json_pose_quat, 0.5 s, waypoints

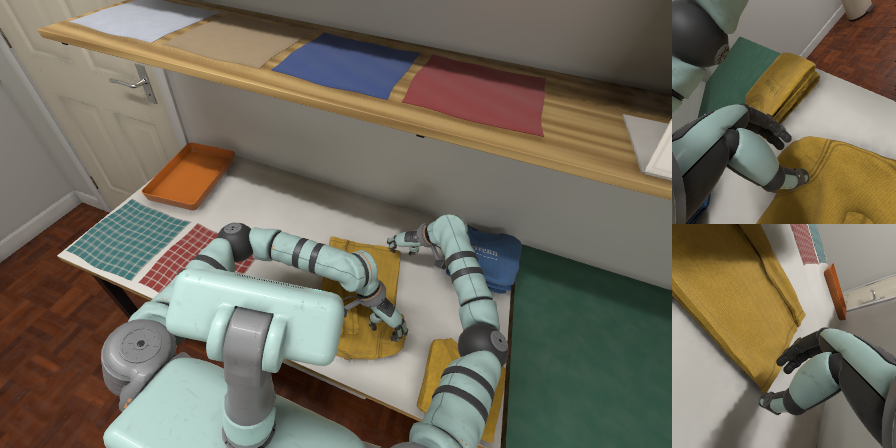R 696 -105 849, 31 0 -95, -10 99 -3, 37, tips 13 15 105, 18 64 105, 3 64 105. L 421 -129 868, 0 0 -100, 5 100 0, 37, tips 13 -14 105, 18 -64 105, 3 -64 105. Base. Camera 27 -124 1641, 64 22 -74, 38 -92 5
{"right": {"position": [0.696, -0.105, 0.849], "rotation": [0.156, -0.054, 0.986, -0.006], "gripper": 0.037, "thumb": [0.013, 0.015, 0.105], "index": [0.018, 0.064, 0.105], "middle": [0.003, 0.064, 0.105]}, "left": {"position": [0.421, -0.129, 0.868], "rotation": [0.000, 0.024, 1.000, 0.001], "gripper": 0.037, "thumb": [0.013, -0.014, 0.105], "index": [0.018, -0.064, 0.105], "middle": [0.003, -0.064, 0.105]}, "base": [0.000, 0.000, 0.000]}

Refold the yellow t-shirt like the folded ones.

{"right": {"position": [0.697, -0.103, 0.826], "rotation": [0.125, -0.081, 0.989, 0.027], "gripper": 0.036, "thumb": [0.012, 0.015, 0.105], "index": [0.018, 0.064, 0.106], "middle": [0.003, 0.064, 0.106]}, "left": {"position": [0.408, -0.175, 0.828], "rotation": [0.009, 0.257, 0.966, 0.030], "thumb": [0.013, -0.015, 0.104], "index": [0.017, -0.064, 0.105]}}
